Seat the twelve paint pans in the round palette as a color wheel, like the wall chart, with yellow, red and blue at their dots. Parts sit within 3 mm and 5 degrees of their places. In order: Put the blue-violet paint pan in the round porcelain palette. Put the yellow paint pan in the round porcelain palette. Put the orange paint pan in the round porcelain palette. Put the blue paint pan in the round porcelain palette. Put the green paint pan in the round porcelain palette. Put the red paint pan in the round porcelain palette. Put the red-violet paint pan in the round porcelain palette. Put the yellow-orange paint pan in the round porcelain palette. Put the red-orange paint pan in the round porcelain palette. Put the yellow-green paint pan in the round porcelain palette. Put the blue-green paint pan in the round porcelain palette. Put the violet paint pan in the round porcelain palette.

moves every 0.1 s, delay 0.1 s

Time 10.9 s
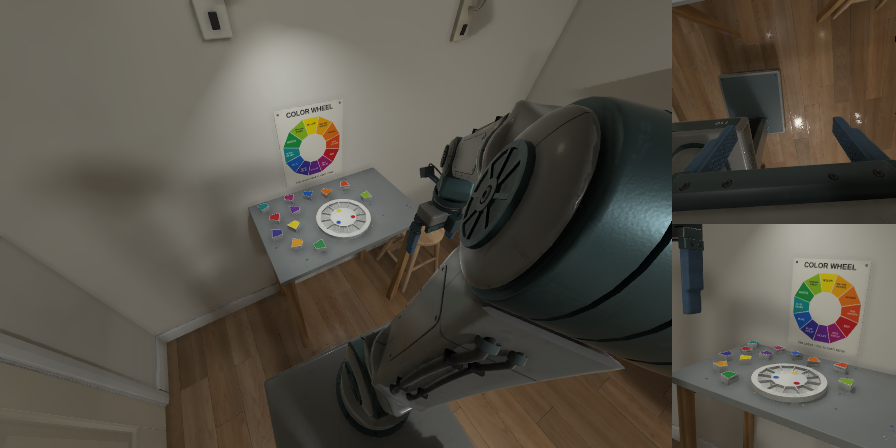C547 R557617344500600500592500540110e529522268

hold
B504500500
B516500500
B531500500
B545500500
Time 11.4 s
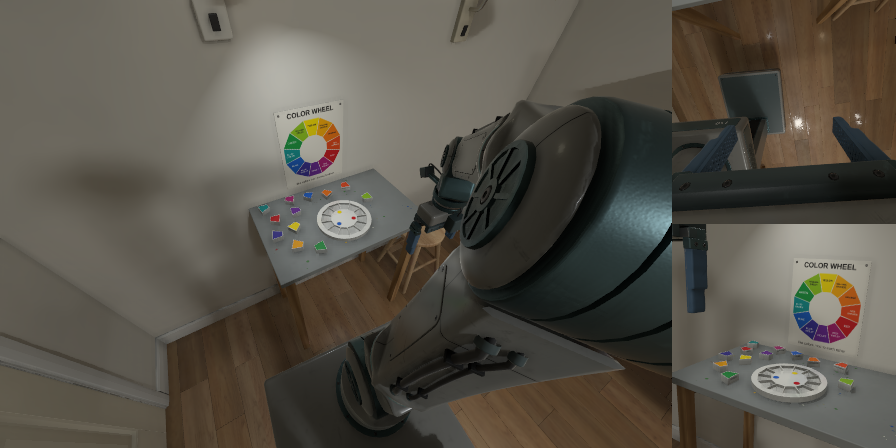C546 R557617344500600500592500540110e529522269

B555500500
B560500501
B560500501
B555500501
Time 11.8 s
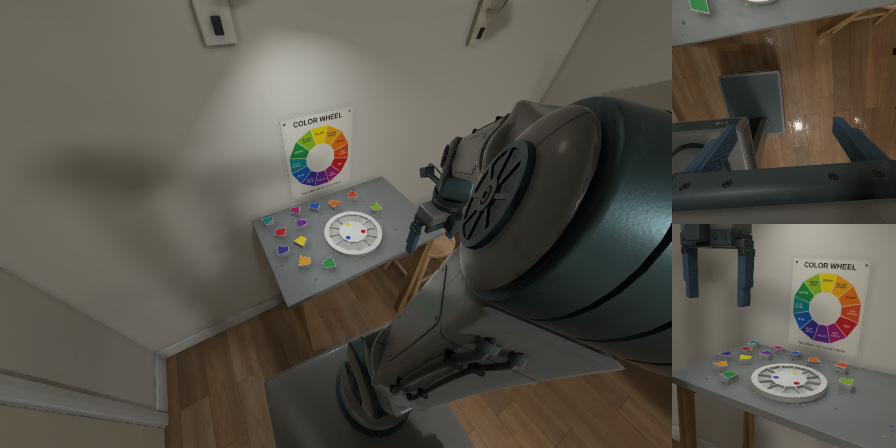C547 R557617344500600500592500540110e529522268

B546500500
B532500500
B516500500
hold
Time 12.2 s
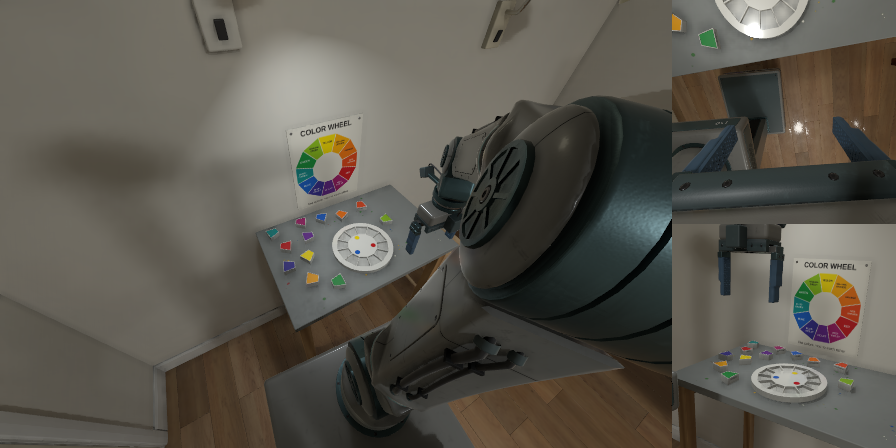C547 R557617344501600500592500540110e530522268

hold
hold
hold
hold
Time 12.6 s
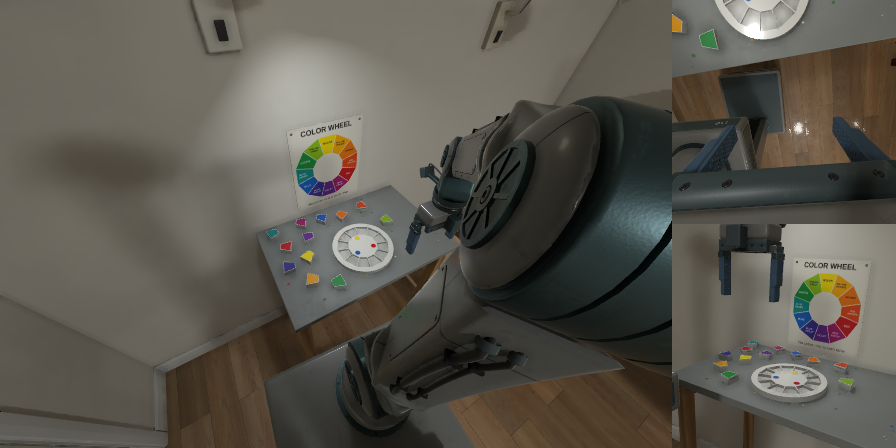C547 R557617344500600500592500540110e529522268

hold
R491506501500501500460
R480514503500503500460
R466524506500506500462
